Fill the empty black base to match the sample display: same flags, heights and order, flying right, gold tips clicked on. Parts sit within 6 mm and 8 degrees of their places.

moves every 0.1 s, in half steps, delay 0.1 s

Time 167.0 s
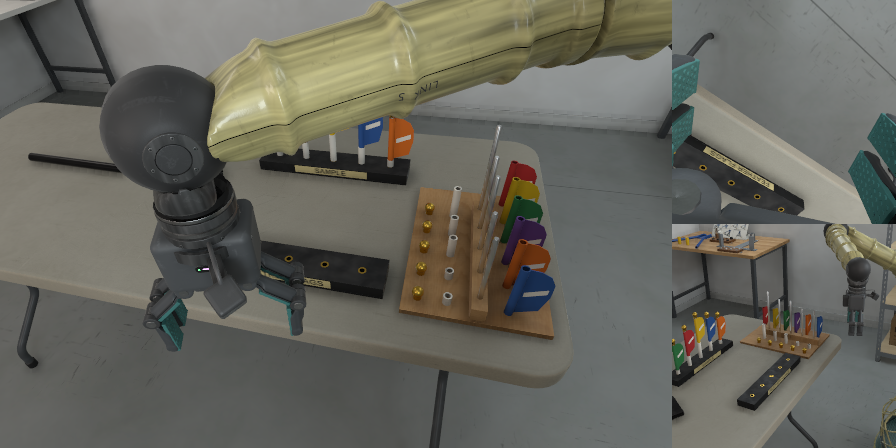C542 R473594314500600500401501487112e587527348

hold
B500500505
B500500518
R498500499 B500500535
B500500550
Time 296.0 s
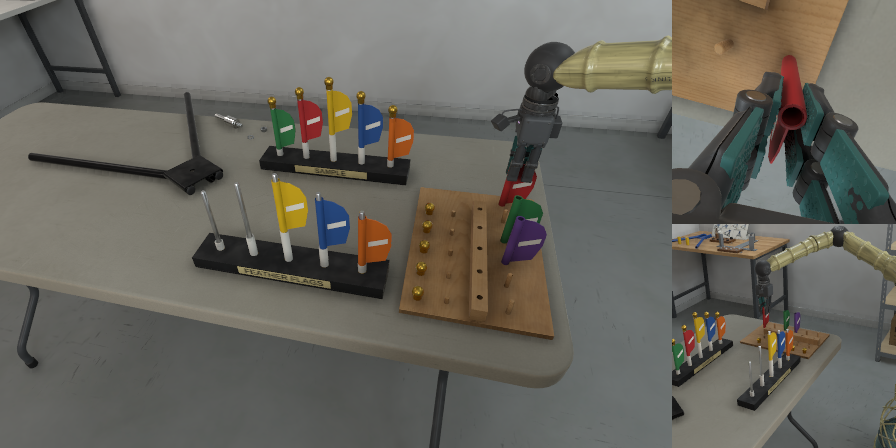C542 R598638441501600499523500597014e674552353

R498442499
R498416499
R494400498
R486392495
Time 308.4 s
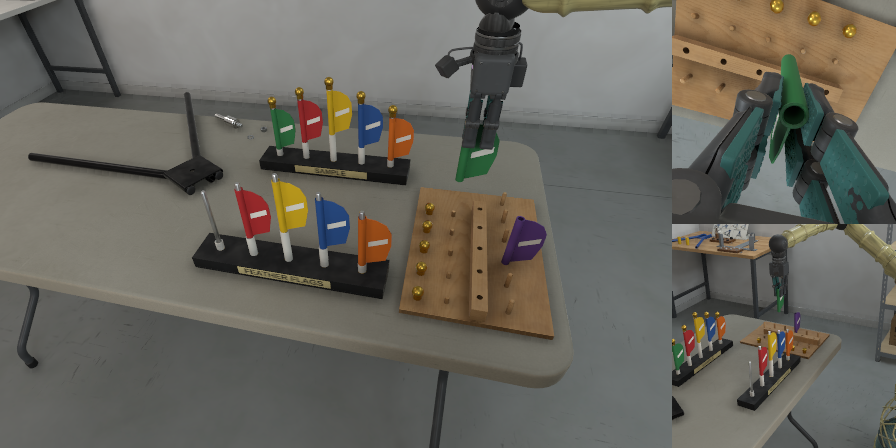C542 R557595409502600499523500597014e662526349

R394474497
R394476497
R392478496
R392482496
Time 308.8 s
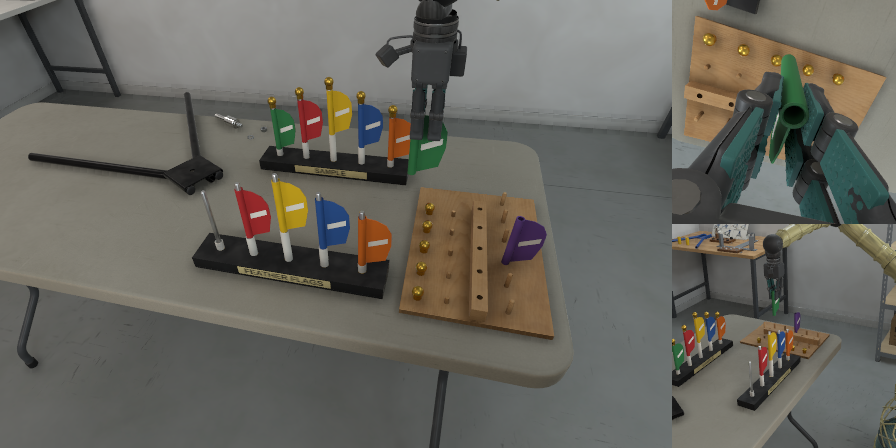C542 R534590409502600499523500597014e641518354

R391484497
R391488497
R391488497
R391490497
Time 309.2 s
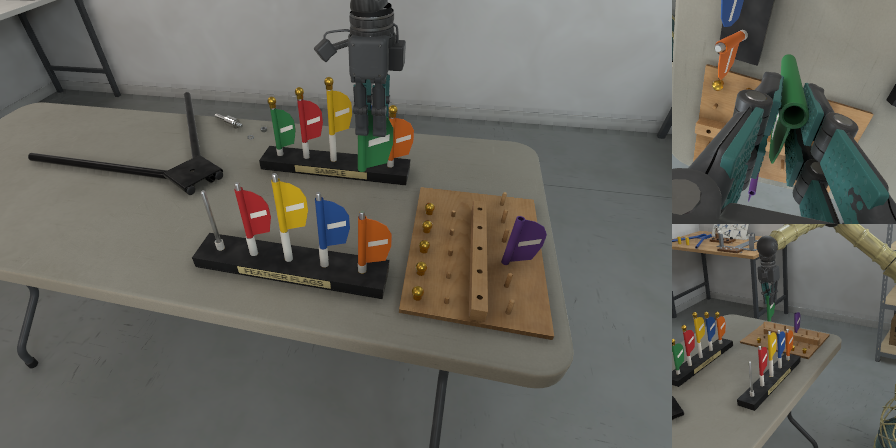C542 R511587408502600499523501597014e620514358

R391492497501502498500
R391494497
R388496498
R391498497
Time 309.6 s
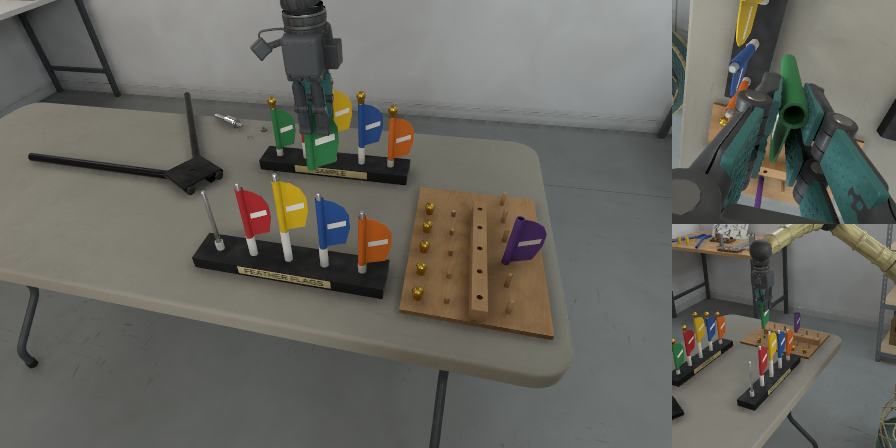C542 R487585408503600499524500597014e597514359

R391502497
R391502497
R391502497
R394502497
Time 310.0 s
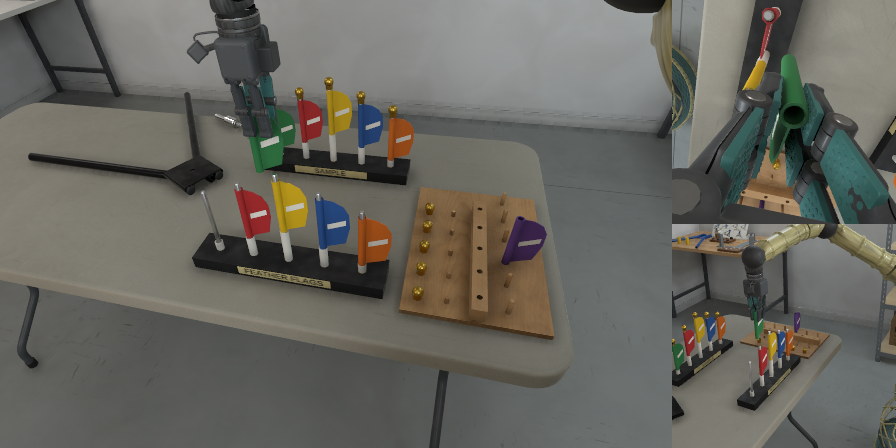C542 R464585408503600499524500597014e574518359

R392504499
R398508498
R425514498
R457518500
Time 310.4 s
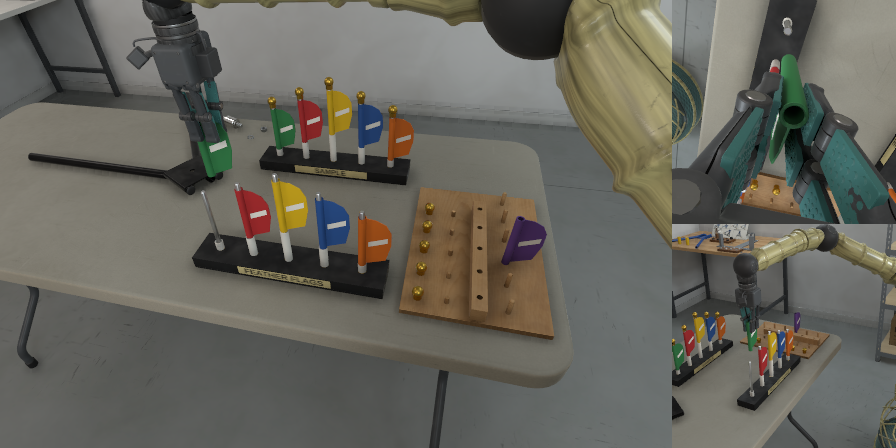C542 R441586407503600499524500597014e550527355

R486510501
hold
hold
hold
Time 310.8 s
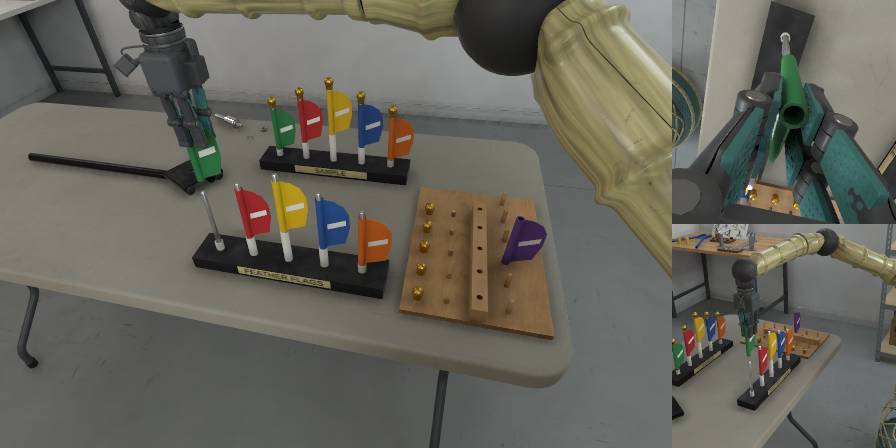C542 R438588407503600500524500597014e544530354

R497512497
R494526495
R494534495
R497534497
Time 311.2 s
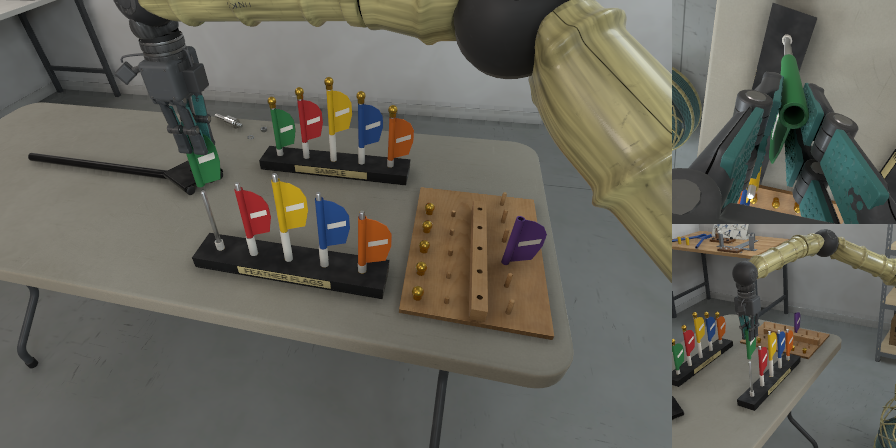C542 R437592407503600499524500597014e544531355

R500546500
R502564501
R500584500e502524513
R500596500
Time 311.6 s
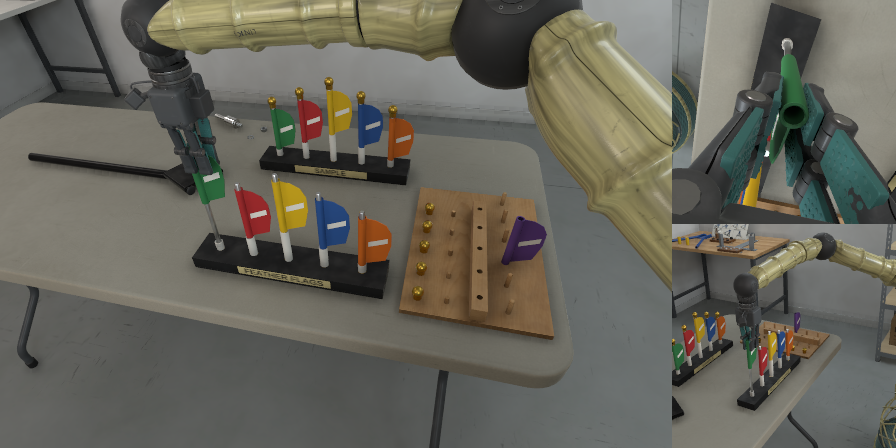C542 R437604407503600500524500597014e544534357

R500596500
R500592500
R500570500
R501546498
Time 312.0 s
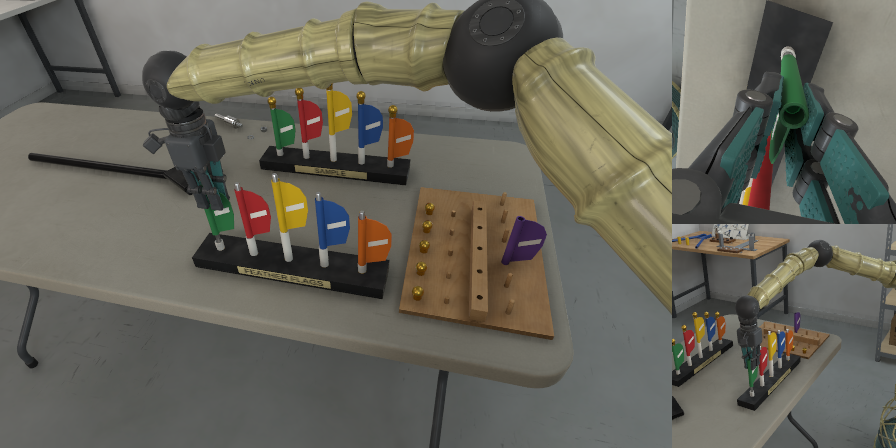C542 R437624407503600499524500597014e544542360

R501520498
hold
hold
R500500500500500500519
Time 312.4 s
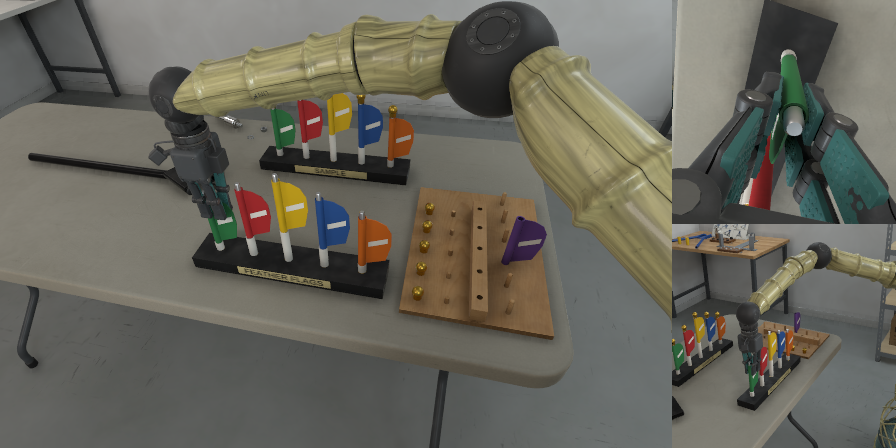C542 R437628406503600500524500597014e544545361

hold
R500490500
R500476500500500500509
R500454500
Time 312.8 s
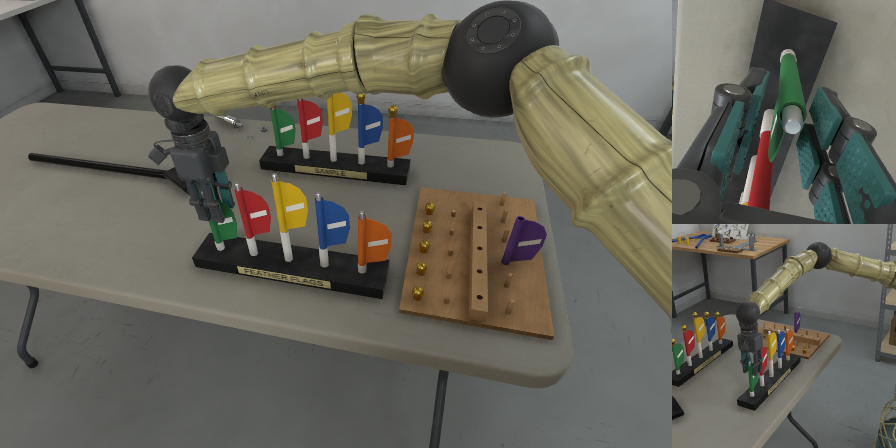C542 R437627407503600499524500597036e544545361

R501436498
R505416497e506458484
R511402494
R525398490
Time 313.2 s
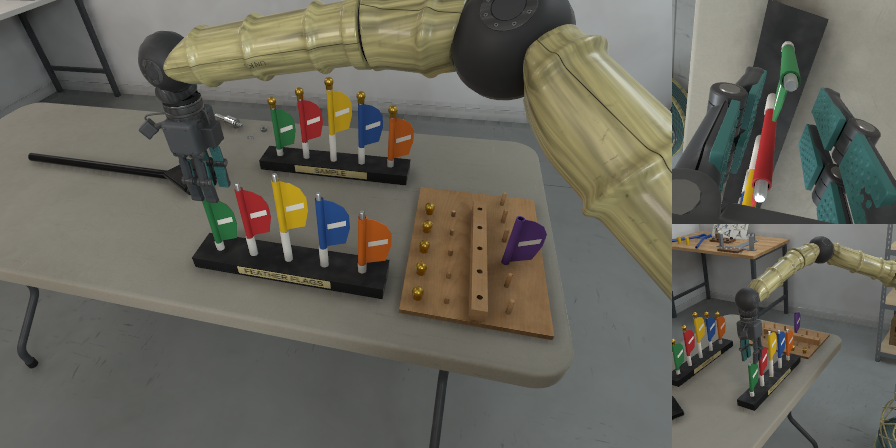C542 R438612406503600500524500597037e545539359

R544408486
R568434480500500500500
R585456473
R597478468
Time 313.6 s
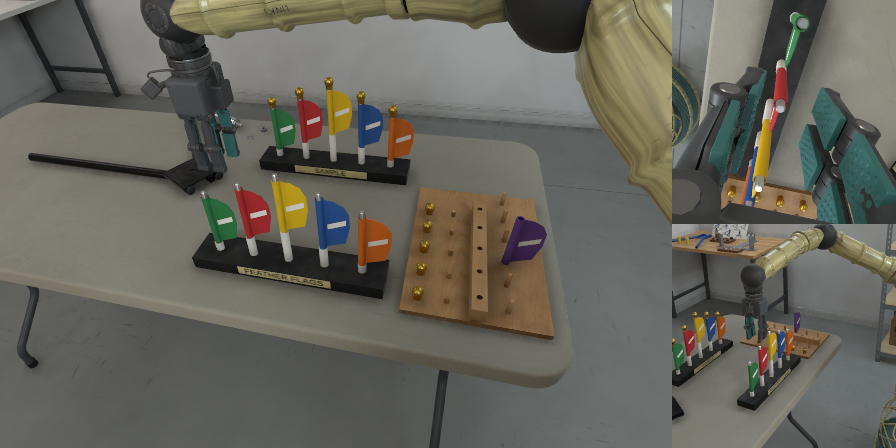C542 R449595403502600500524499597037e556526358

R601492466
R603502468e606462503
R603508468e605468499
R601512466
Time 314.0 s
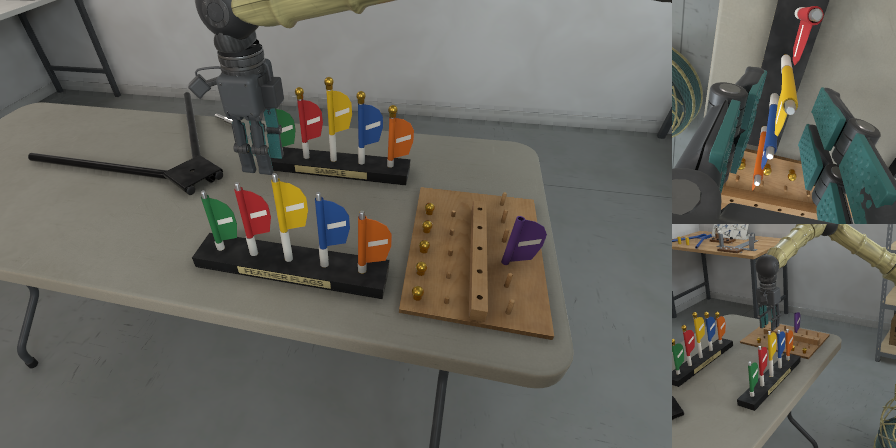C542 R470594396502600501524499597037e579516359

R601516466
R603520468497500500500
R600526468
R600530468
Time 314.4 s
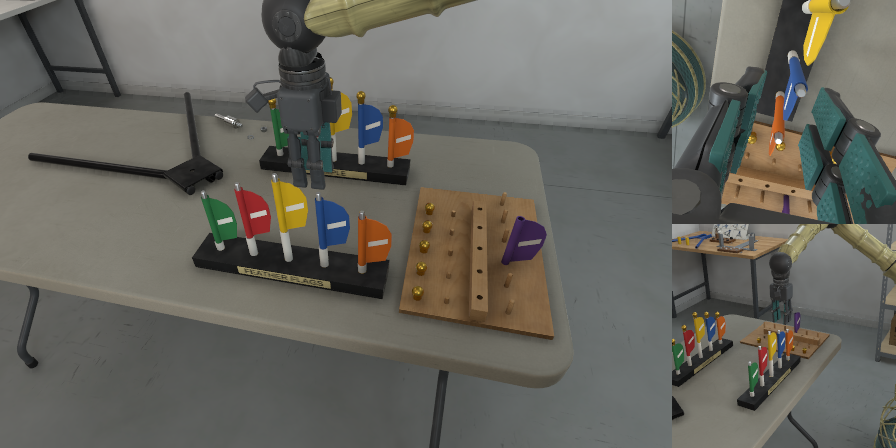C542 R492597388501600500524500597037e601512358

R597534468
R597536468
R596538469500500500500
R592548471
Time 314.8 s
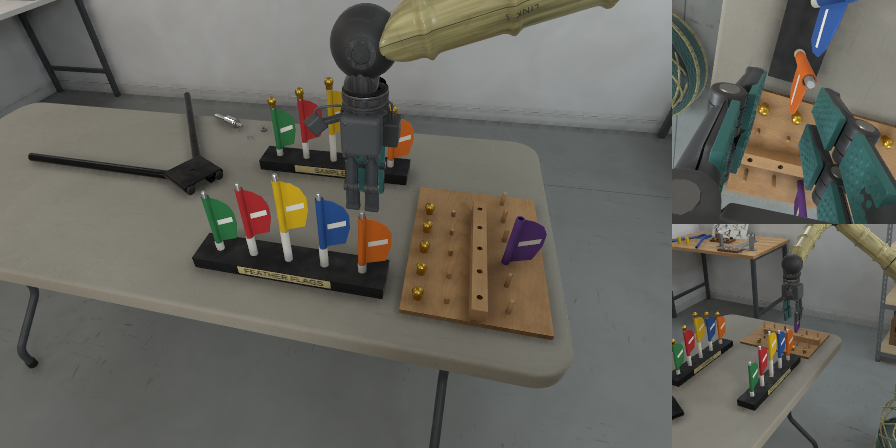C542 R513604381501600500524500597037e622513356

R583558472
R568574477
R553586482
R536596489
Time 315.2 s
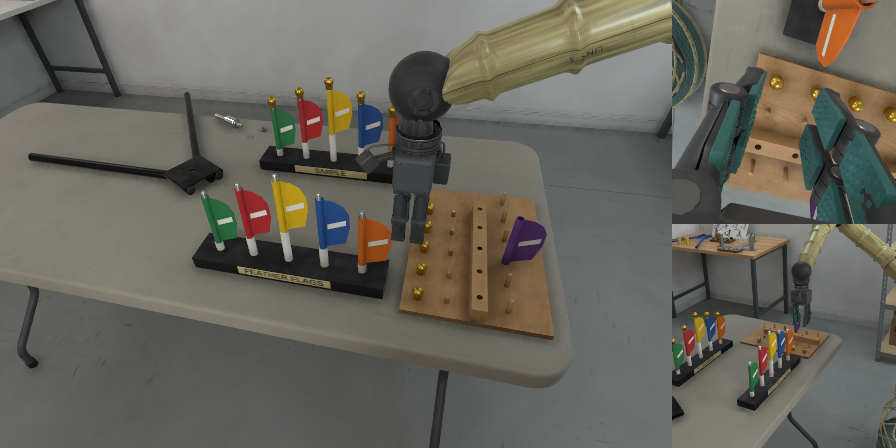C542 R529618376500600500524500597037e639518355

R526602491
R517604493
R508596497
R503578497
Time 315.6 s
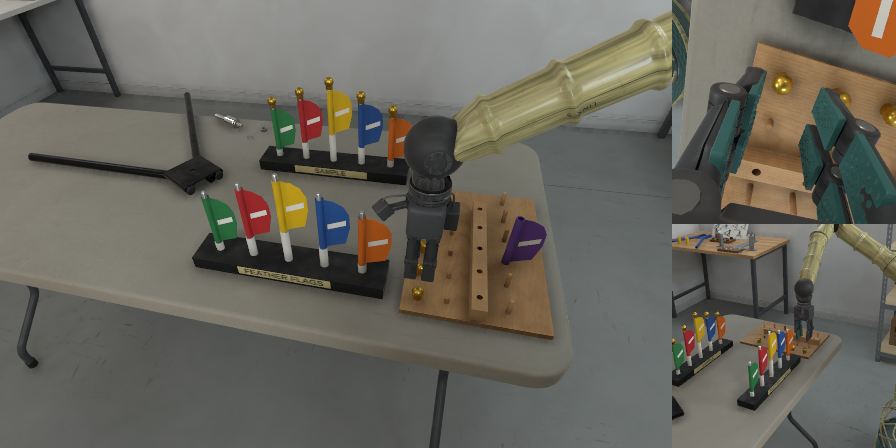C542 R534640374501600500524500597037e640526359

R501550498
R501522498
hold
R498500499
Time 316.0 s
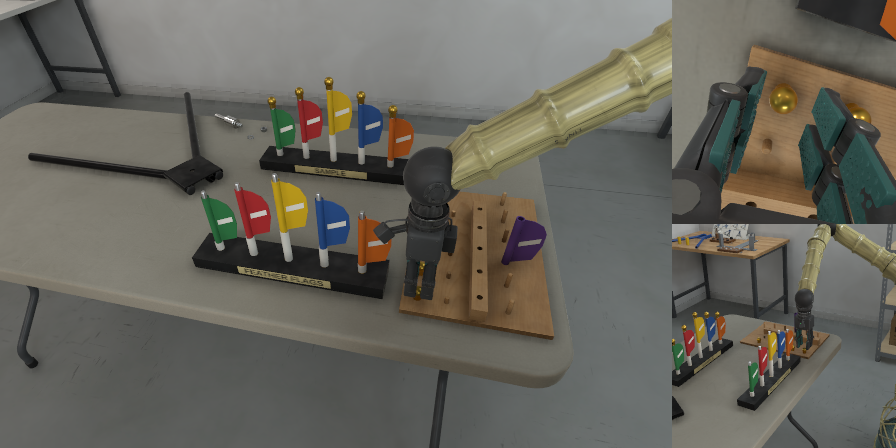C542 R535649374501600500524500597037e636530363

hold
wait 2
R500512500
R500526500
R500530500
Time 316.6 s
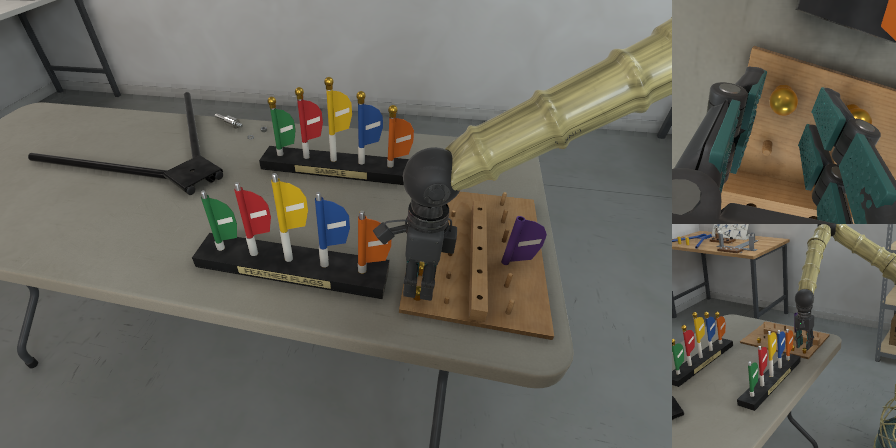C542 R535650374501600500524500597037e636530363

R498524499
R498516499
R498510499
hold
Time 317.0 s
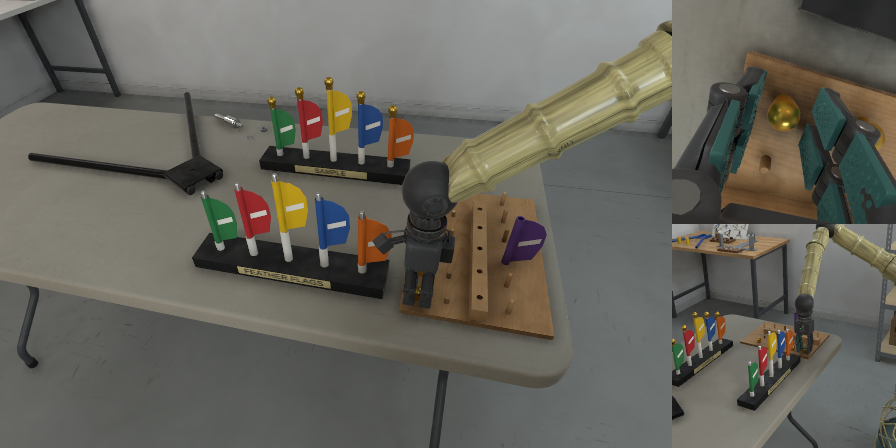C542 R534656374501600500524500597037e634532365

hold
R501500498500500500462
hold
R500500500
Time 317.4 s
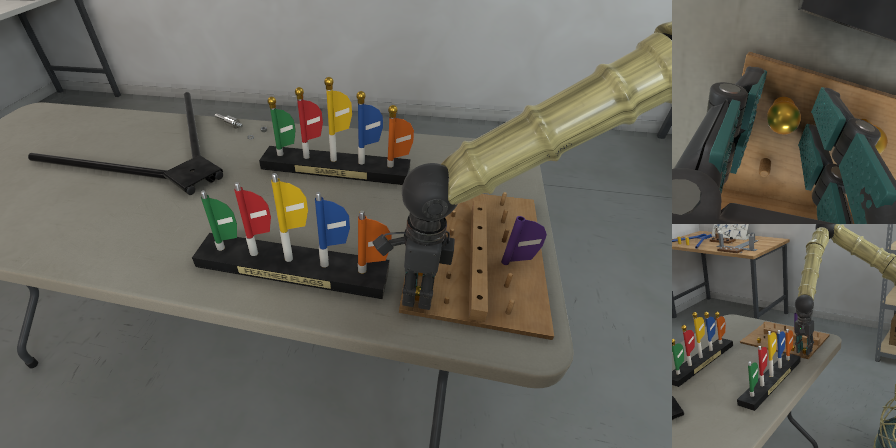C542 R534656374501600500524500597037e634533365

hold
R500494500
R500474500
R498448499
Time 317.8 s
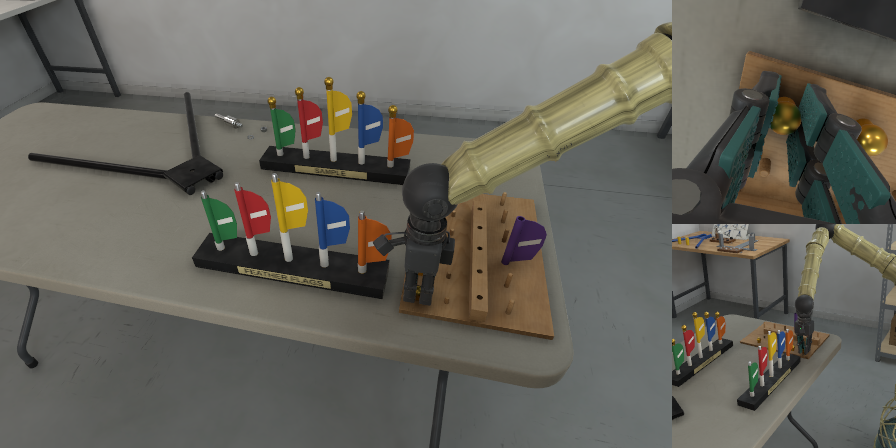C542 R535656374501600500524500597018e634532365

R494418498
R487398499
R474390499
R462396498
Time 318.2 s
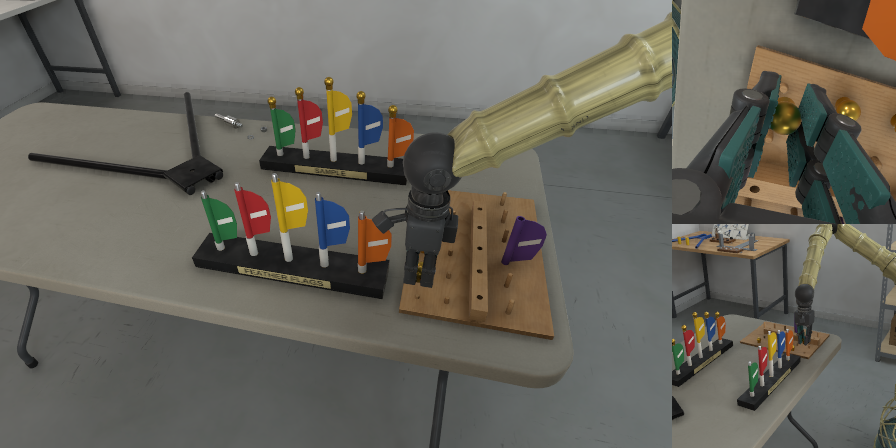C542 R533640374500600500524500597017e638526360

R440410498
R420422497
R403440495
R396452494
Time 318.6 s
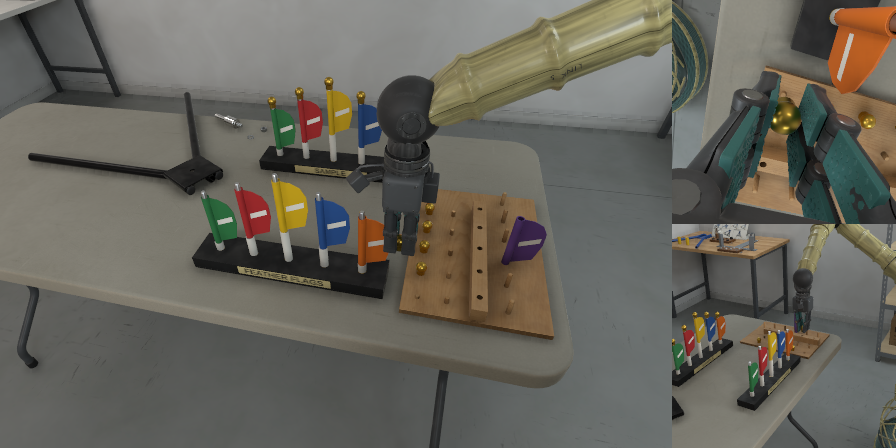C542 R522621374501600500524500597017e631518357

R396460497
R395462501
R393462507
R393466513
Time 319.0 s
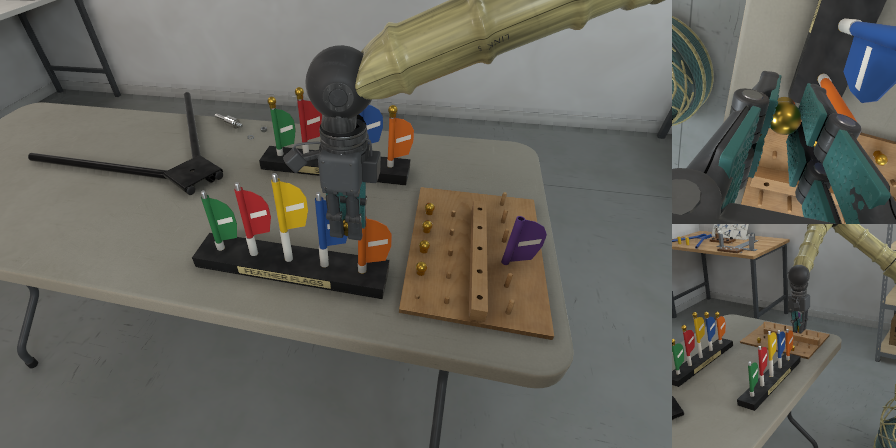C542 R500611374502600500524500597018e611513358

R397470521
R397474530
R398480538
R400484545
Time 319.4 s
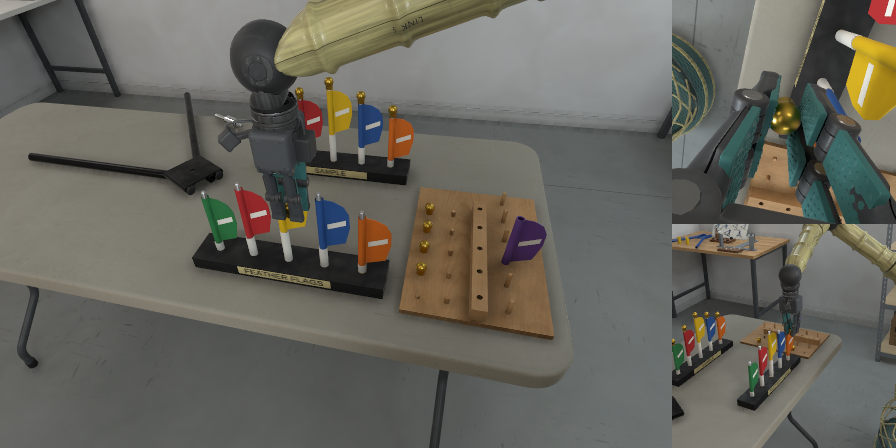C542 R477604378502600499524500597018e590514358

R402488555
R406492562
R411496566
R411498568
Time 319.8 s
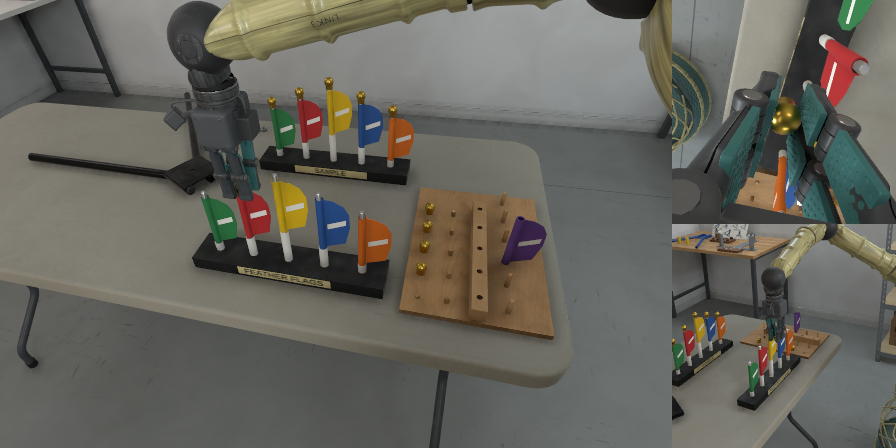C542 R456601389502600499524501597018e569521359

R412508567
R420520561
R448532542
R475534523
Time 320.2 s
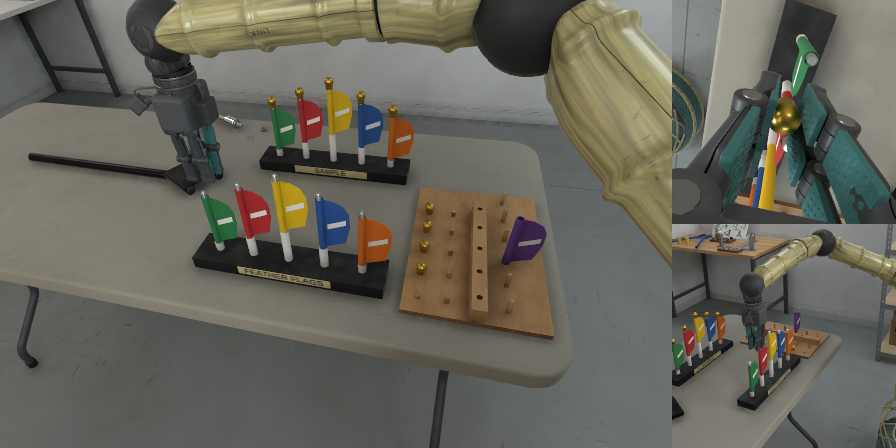C542 R438603403502600499524501597018e547534358

R494522510
hold
hold
hold
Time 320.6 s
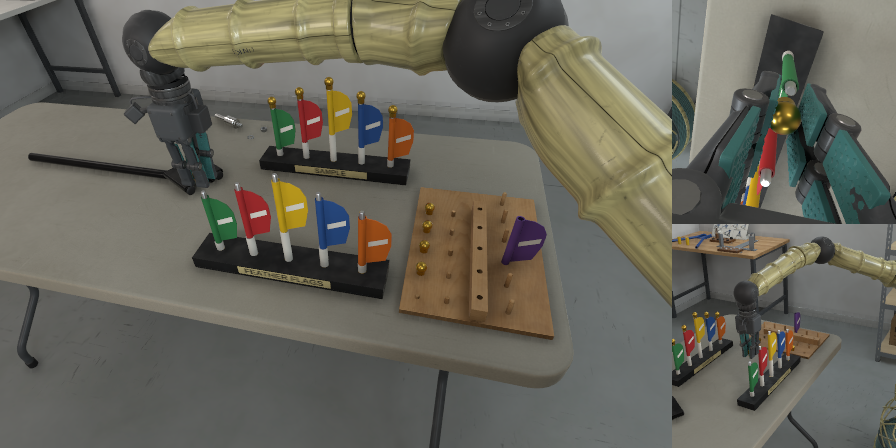C542 R434608406501600500524500597018e543538358

R496512505500500497500
R492524509500500494500
R492534506500500494500e476518495
R497532503
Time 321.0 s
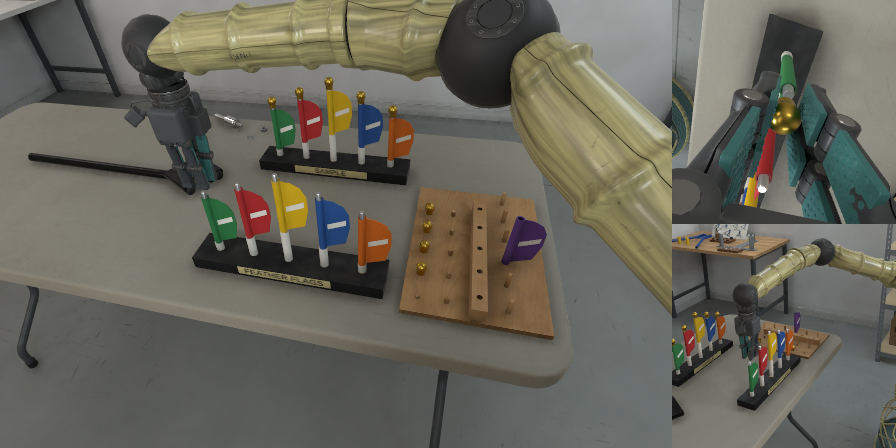C542 R433610407503600499524500597018e540541357

R500524500
R500516500
R500510500
R500506500
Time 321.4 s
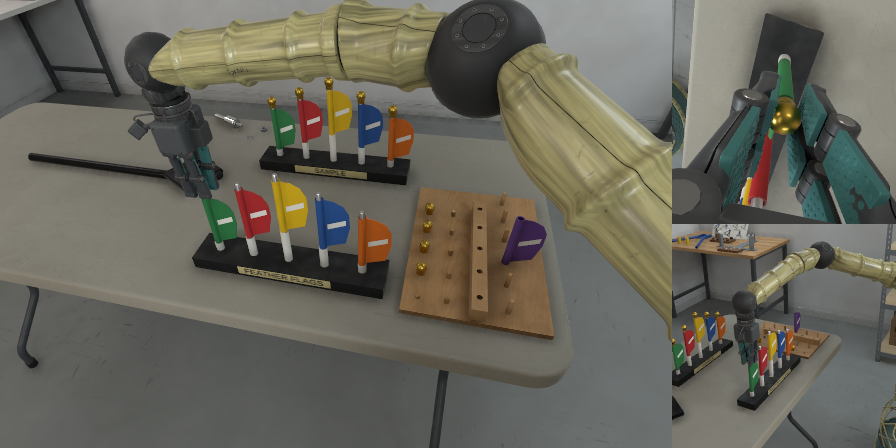C542 R433616408504600499524500597018e539543358

R500506500
hold
hold
R500516500
R500524500
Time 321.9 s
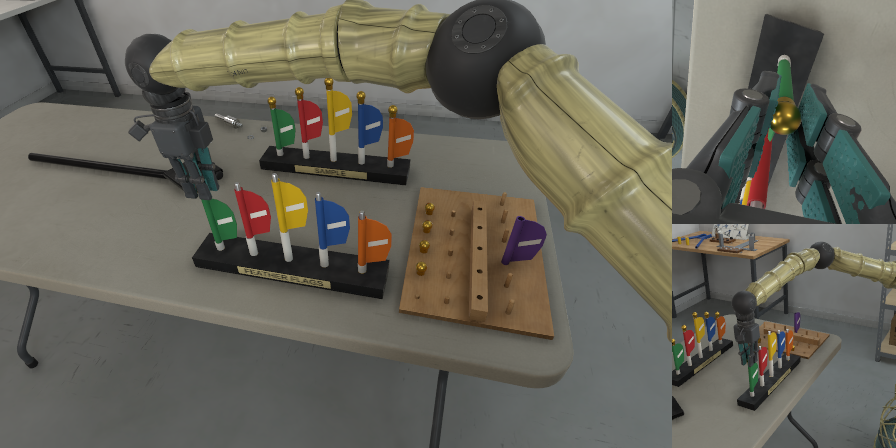C542 R433616408504600500524499597018e539543358

R500524500
hold
hold
R500512500
R501504498500500500520
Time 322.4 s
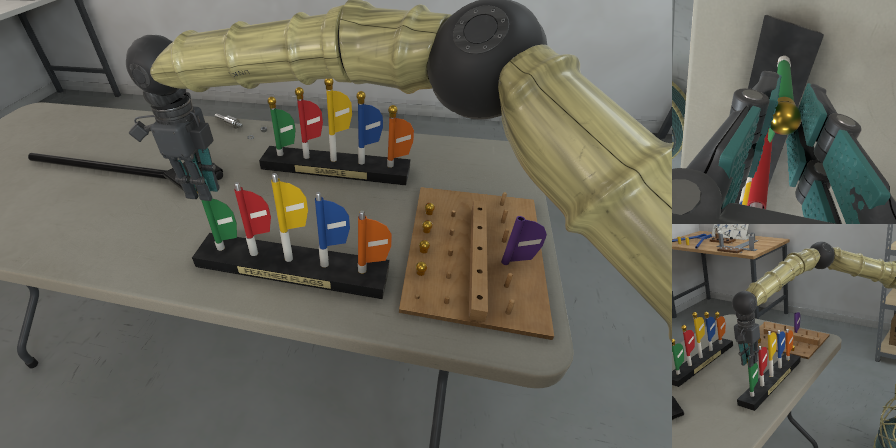C542 R433616407503600500524499597017e539543358

R501502498
hold
R500498500
R500492500
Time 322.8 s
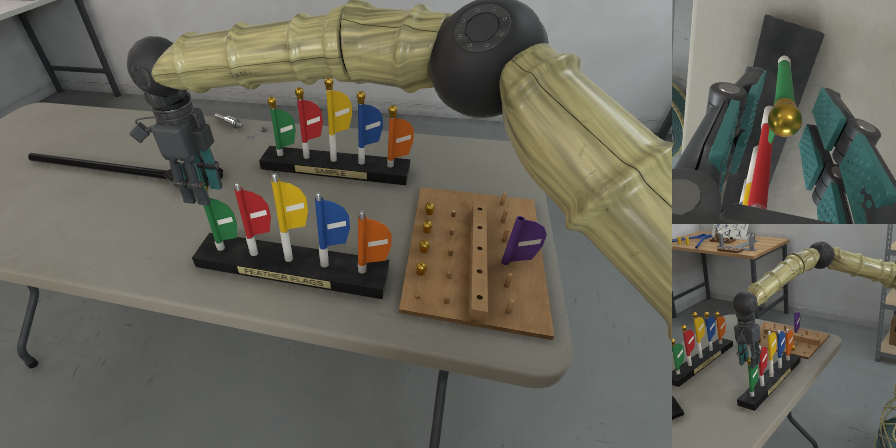C542 R433617407503600500524499597038e540543358

R500474500
R501452498
R508424497500502500500
R522408496500504500500
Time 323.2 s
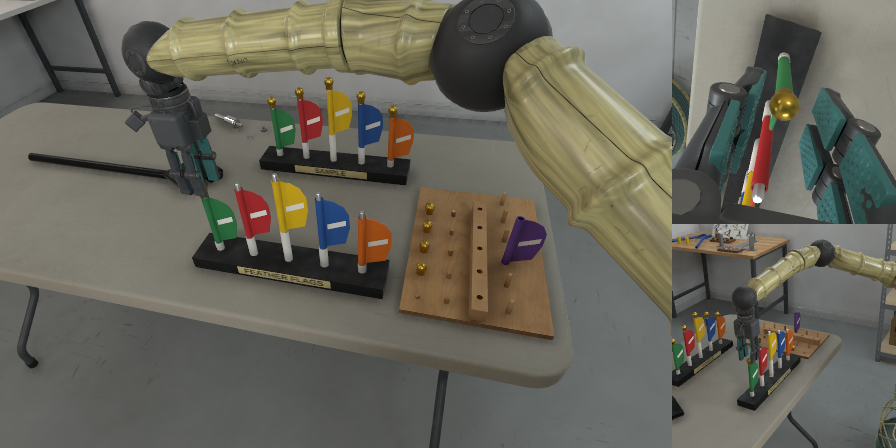C542 R433610407503600500524499597038e540541357

R549414492502506501500
R574436488500506500500e581434504
R595466485499506502500e600436510
R602490483497506500500e612450515
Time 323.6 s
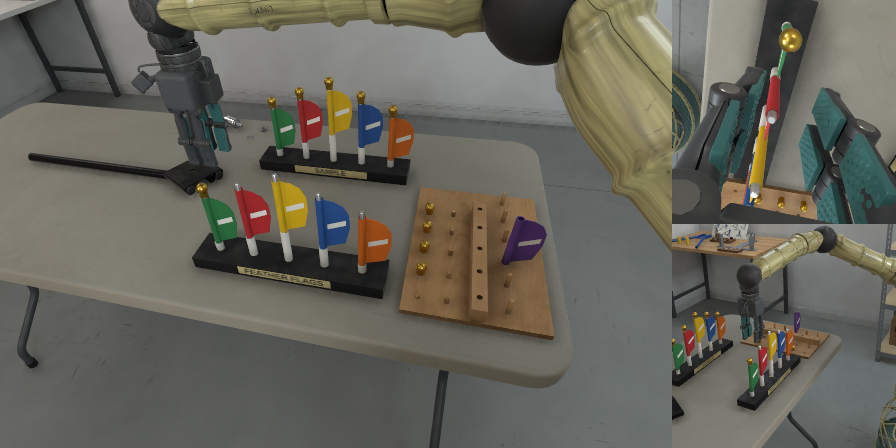C542 R445594405503600501528499596038e551529357

R605504483498506499500
R605508483498506499500
R608510483498506499500
R608510483499506502500
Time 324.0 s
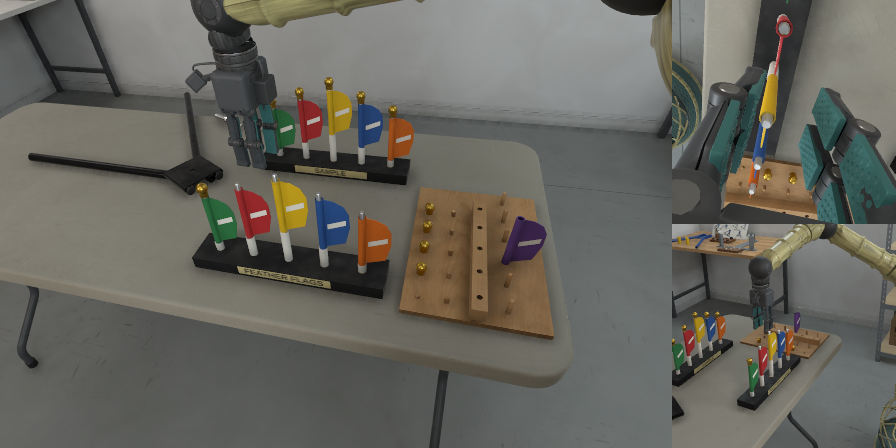C542 R467594402502600501533499595038e574519360

R608512483497506500500
R606512481498506499500
R604514482498506499500
R604514482498506499500
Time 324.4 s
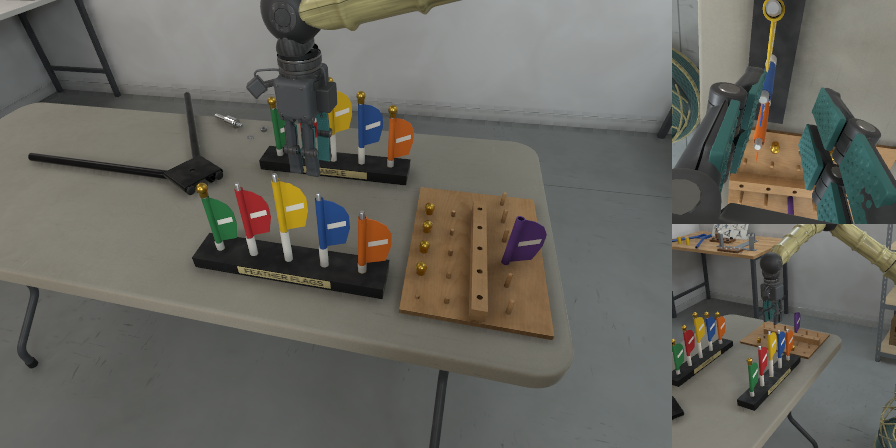C542 R490597398501600501536499593038e598515360

R607518484498506499500
R604522484498504499500
R602528483498506499500
R600536483500506500500
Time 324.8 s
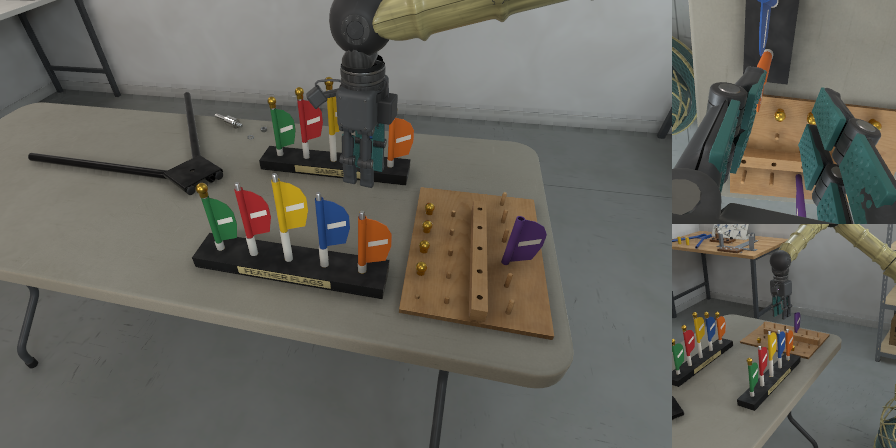C542 R513601394501600500540499592038e620515358

R591550484500506500500e583516487
R578564486498506499500e568522493
R563580489498506499500e548530502
R546592493498506499500
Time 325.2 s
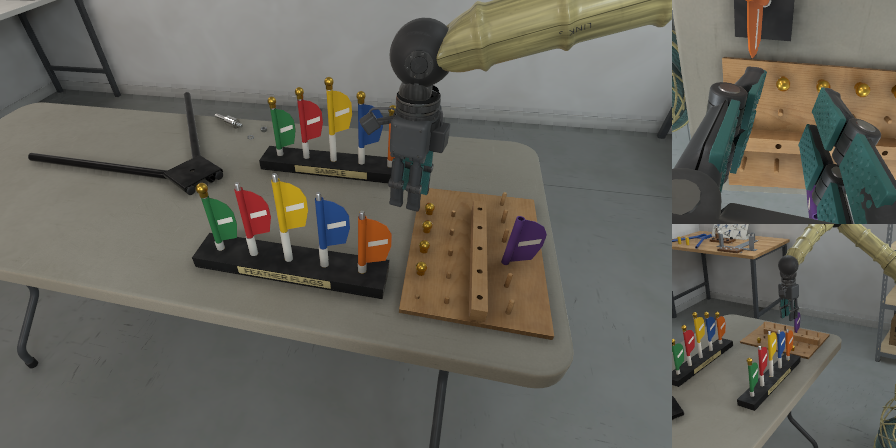C542 R531613391501600500544500590038e638518356

R531602495500504500500
R520604496500504500500
R513602498500504500500
R507596498
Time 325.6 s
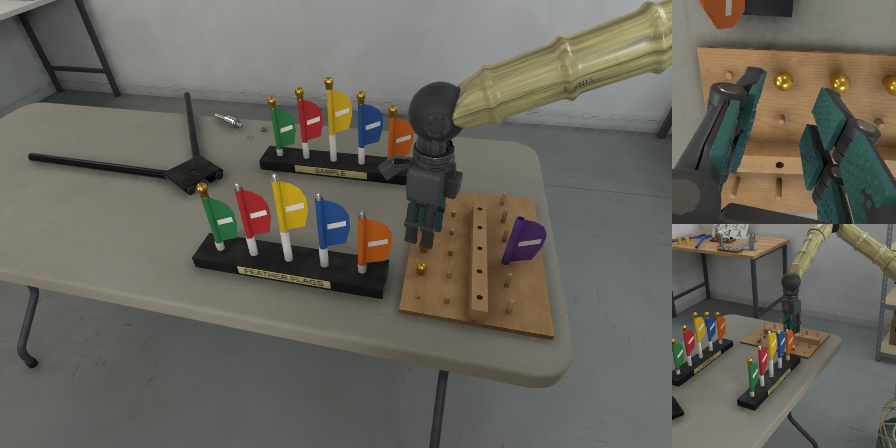C542 R537635390501600500547500588038e642526359

R504576498
R501548498
R500522497
hold
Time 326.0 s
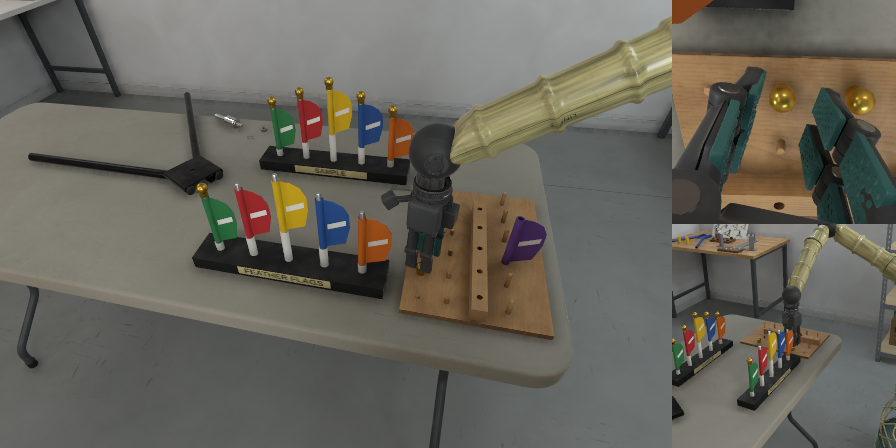C542 R538649390501600500548500588038e639532363

hold
R500498500
R500502500
R500514500
R500526500
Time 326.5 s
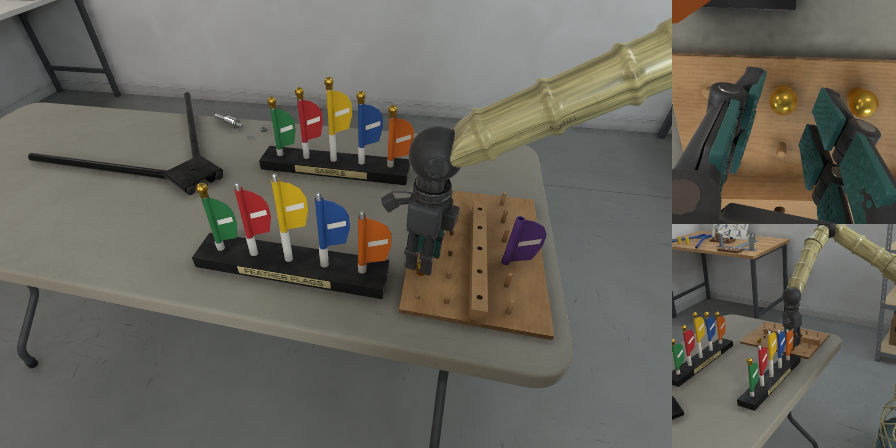C542 R538650390501600500548500588038e639532364

R498528499
R498524499
R498516499
R500510500
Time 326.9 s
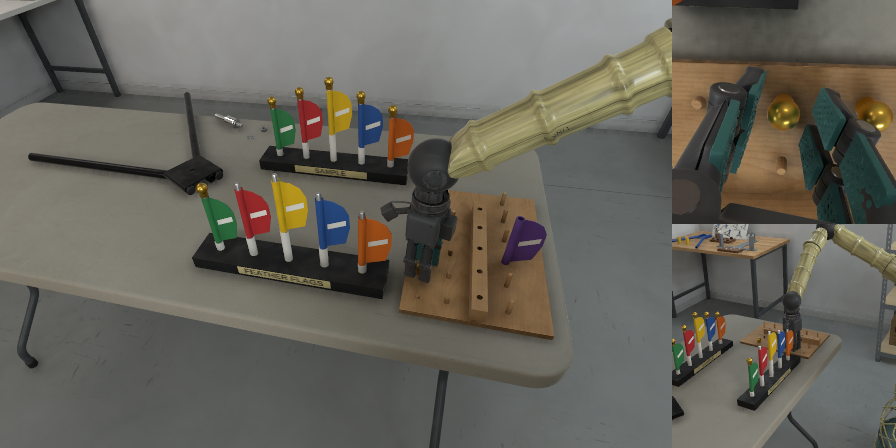C542 R538656390501600500548500588038e637534365

hold
hold
R498498499500502500462
hold
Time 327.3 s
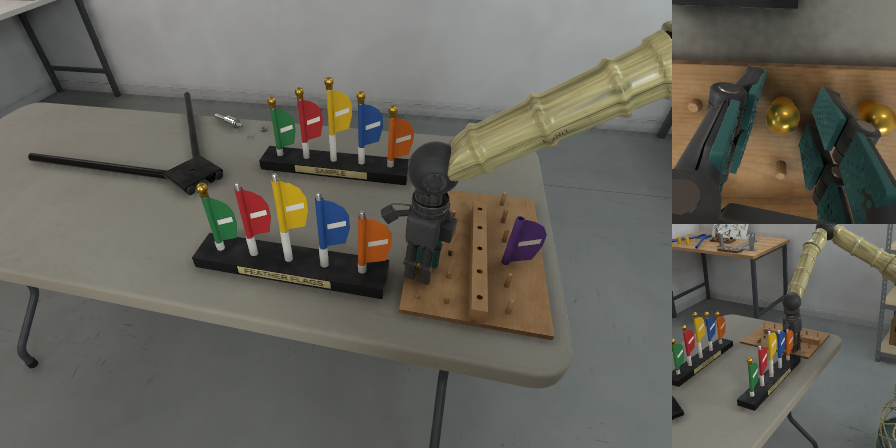C542 R538656390501600500548500588038e637535366

R500498500500500500500
hold
R500500500
hold
R500496500
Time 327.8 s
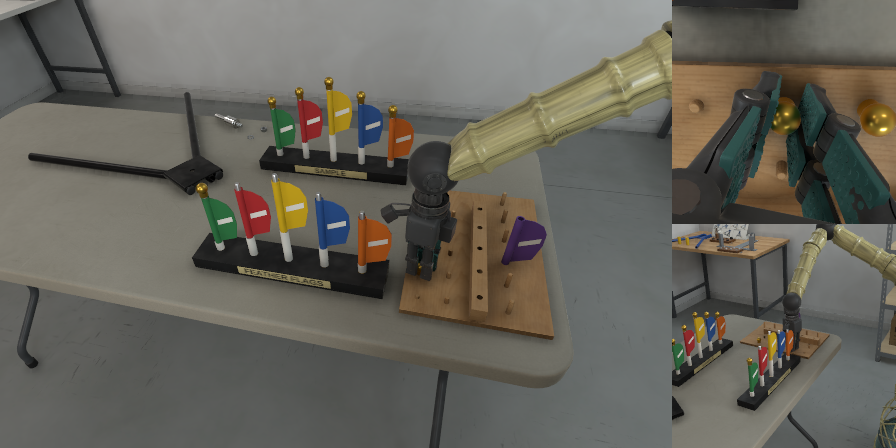C542 R538656390500600500548500588017e637535366

R500474500
R500448500
R497418497500496500500
R493398499500494500500
